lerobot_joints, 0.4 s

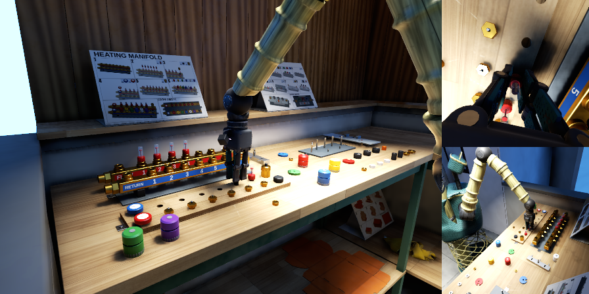R joints 157 3 -34 119 16 -41 -83, 551 -502 931, 0 0 -100, 62 -79 0, 20. Torso joints 494. Base. Camera 555 281 1218, 6 -97 -25, -100 -6 0
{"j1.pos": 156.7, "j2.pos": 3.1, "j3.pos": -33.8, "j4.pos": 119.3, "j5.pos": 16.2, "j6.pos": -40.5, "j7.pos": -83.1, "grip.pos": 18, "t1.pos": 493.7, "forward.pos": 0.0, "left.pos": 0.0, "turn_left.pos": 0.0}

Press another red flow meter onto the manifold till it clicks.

{"j1.pos": 157.4, "j2.pos": 2.8, "j3.pos": -36.5, "j4.pos": 110.7, "j5.pos": 14.6, "j6.pos": -50.2, "j7.pos": -82.7, "grip.pos": 0, "t1.pos": 493.5, "forward.pos": 0.0, "left.pos": 0.0, "turn_left.pos": 0.0}
